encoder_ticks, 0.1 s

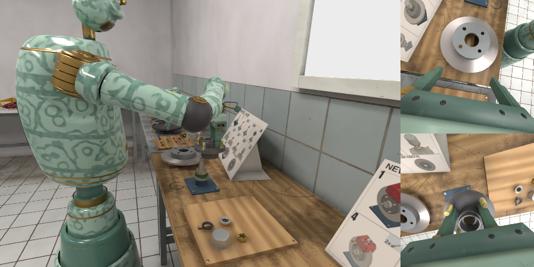R joints 75 22 -71 92 115 -126 108, 488 -88 197, 1 0 -100, 2 -100 0, 49. L joints 31 66 -29 90 126 -99 -50, 429 388 136, 1 -48 -88, -100 -1 -1, 110. Torso joints 370. Base. Camera 190 -911 479, 27 92 -27, 96 -27 2
2904,2300,1236,3096,3353,619,3277,49,2399,2796,1713,3074,3487,927,1482,110,370,0,0,2048

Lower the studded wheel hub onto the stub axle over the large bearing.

2920,2248,1212,3089,3365,621,3329,37,2396,2798,1714,3077,3487,930,1481,110,370,0,0,2048
